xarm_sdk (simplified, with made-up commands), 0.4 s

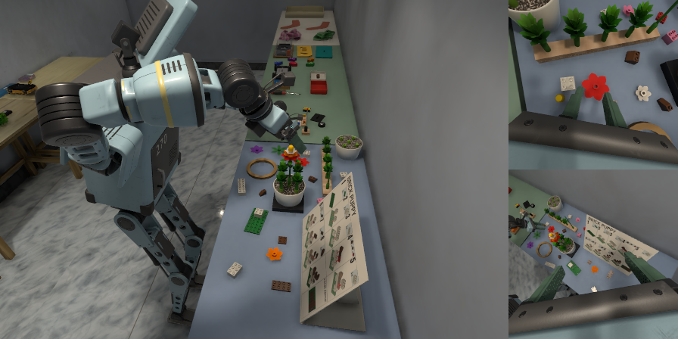R 526 -245 1332, 40 41 -82, 71 -70 0, 110. L 550 392 858, 50 -24 -83, -44 -90 -1, 37. Base. Camera 570 -888 1753, -14 76 -63, 99 16 -3
right.set_servo_cartesian([525.9, -244.7, 1331.6, -179.8, -35.1, 45.2])
right.set_gripper_position(850)
left.set_servo_cartesian([550.4, 391.8, 857.7, -179.6, -33.4, -26.2])
left.set_gripper_position(283)
base.move(0.0, 0.0, 0.0)

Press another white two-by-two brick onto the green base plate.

right.set_servo_cartesian([526.2, -244.7, 1331.7, -179.8, -35.1, 45.2])
left.set_servo_cartesian([588.1, 424.9, 846.1, -179.2, -36.7, -11.0])
base.move(0.1, 0.1, 0.0)
